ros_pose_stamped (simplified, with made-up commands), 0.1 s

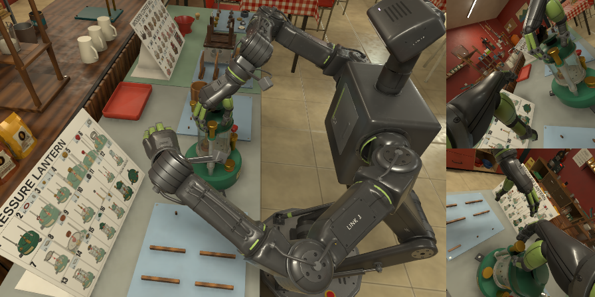R 463 75 271, 0 -1 -100, 90 43 0, 38, tips 15 21 124, 24 73 125, 7 73 125, -10 40 66, -21 39 60. L 564 189 244, 13 -35 -93, -36 85 -37, 96, tips 15 24 116, 21 -118 117, 4 -118 118, -12 -119 114, -28 -114 95. Base. Camera 411 702 808, 3 -71 -71, -99 -9 5
right_pose: {position: {x: 0.4626, y: 0.0746, z: 0.2709}, orientation: {x: 0.535, y: 0.845, z: -0.003, w: 0.003}}
right_gripper: {position: 0.0376}
right_thumb: {thumb_x: 0.0146, thumb_y: 0.0206, thumb_z: 0.1244}
right_index: {index_x: 0.0235, index_y: 0.0734, index_z: 0.1254}
right_middle: {middle_x: 0.0067, middle_y: 0.0729, middle_z: 0.1250}
right_ring: {ring_x: -0.0098, ring_y: 0.0399, ring_z: 0.0660}
right_little: {little_x: -0.0211, little_y: 0.0394, little_z: 0.0597}
left_pose: {position: {x: 0.5635, y: 0.1885, z: 0.2439}, orientation: {x: -0.193, y: 0.962, z: -0.189, w: 0.029}}
left_gripper: {position: 0.0960}
left_thumb: {thumb_x: 0.0155, thumb_y: 0.0240, thumb_z: 0.1162}
left_index: {index_x: 0.0207, index_y: -0.1180, index_z: 0.1170}
left_middle: {middle_x: 0.0044, middle_y: -0.1181, middle_z: 0.1180}
left_ring: {ring_x: -0.0122, ring_y: -0.1190, ring_z: 0.1141}
left_little: {little_x: -0.0276, little_y: -0.1143, little_z: 0.0948}
base: {forward: 0.0000, left: 0.0000, turn_left: 0.000}

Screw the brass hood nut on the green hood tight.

right_pose: {position: {x: 0.4657, y: 0.0747, z: 0.2718}, orientation: {x: 0.535, y: 0.845, z: -0.003, w: 0.003}}
right_gripper: {position: 0.0335}
right_thumb: {thumb_x: 0.0146, thumb_y: 0.0236, thumb_z: 0.1244}
right_index: {index_x: 0.0235, index_y: 0.0704, index_z: 0.1254}
right_middle: {middle_x: 0.0067, middle_y: 0.0699, middle_z: 0.1250}
right_ring: {ring_x: -0.0099, ring_y: 0.0399, ring_z: 0.0655}
right_little: {little_x: -0.0217, little_y: 0.0395, little_z: 0.0591}
left_pose: {position: {x: 0.5635, y: 0.1886, z: 0.2439}, orientation: {x: -0.193, y: 0.962, z: -0.188, w: 0.029}}
left_thumb: {thumb_x: 0.0155, thumb_y: 0.0242, thumb_z: 0.1161}
left_index: {index_x: 0.0206, index_y: -0.1180, index_z: 0.1164}
left_middle: {middle_x: 0.0044, middle_y: -0.1183, middle_z: 0.1180}
left_ring: {ring_x: -0.0122, ring_y: -0.1192, ring_z: 0.1141}
left_little: {little_x: -0.0279, little_y: -0.1157, little_z: 0.0935}
base: {forward: -0.0002, left: 0.0000, turn_left: 0.000}
